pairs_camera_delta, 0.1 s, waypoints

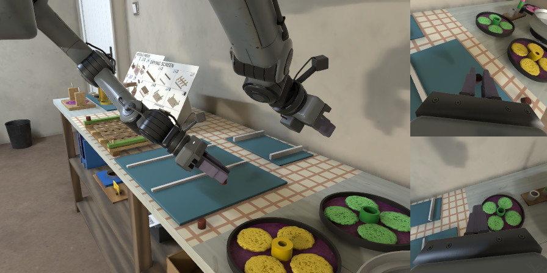R 264 -16 671, 74 42 52, 43 30 -85, 0. L 45 97 792, 82 58 3, -19 33 -93, 18. Base. Camera 418, 0 -94 -33

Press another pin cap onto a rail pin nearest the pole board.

R: position x=-1 y=+0 z=+0 | L: position x=-23 y=-9 z=+14 rotation rx=-0.1 ry=-0.2 rz=-0.1 grip=-18 | base forward=+0 left=+0 turn_left=+0.0
